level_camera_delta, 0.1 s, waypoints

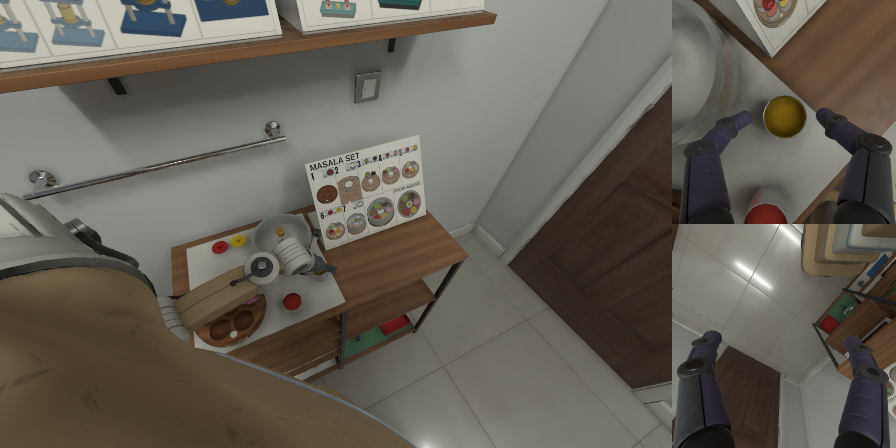R 491 290 -55, 0 100 0, -84 0 55, 126, tips 0 -74 146, 0 74 147. L -55 681 429, 18 87 47, 93 0 -36, 67, tips 0 42 146, 0 -42 147. Base. Head 33 49. Camera 757, 0 76 65, 100 0 0

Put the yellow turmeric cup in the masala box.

R499500500500500500500 L500511499500500500501t500500500i500500500 B500500499 E500500
